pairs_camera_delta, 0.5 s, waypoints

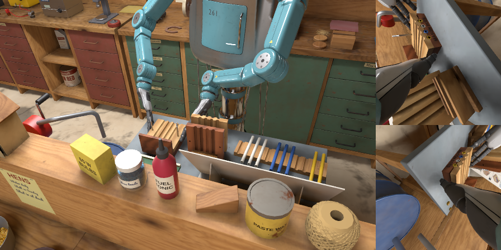R -240 -25 1284, -67 73 13, 65 67 -37, 30, tips 55 104 74, 27 143 97, 1 154 101. L 78 37 1176, 38 92 -14, 92 -38 1, 28, tips 55 -104 74, 26 -143 97, 4 -152 103. Base. Camera 835, -6 -76 -64

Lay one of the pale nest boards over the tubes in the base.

R: position x=-7 y=-9 z=-3 rotation rx=-0.1 ry=-0.8 rz=-1.4 grip=+6 thumb thumb_x=+0 thumb_y=+0 thumb_z=+0 index index_x=+0 index_y=+0 index_z=+0 middle middle_x=+8 middle_y=+12 middle_z=-20 | L: position x=+11 y=-6 z=-11 rotation rx=+0.5 ry=+0.6 rz=+1.0 grip=+5 thumb thumb_x=+0 thumb_y=+0 thumb_z=+0 index index_x=+4 index_y=-7 index_z=-10 middle middle_x=+1 middle_y=-5 middle_z=-6 | base forward=+0 left=+0 turn_left=+0.0
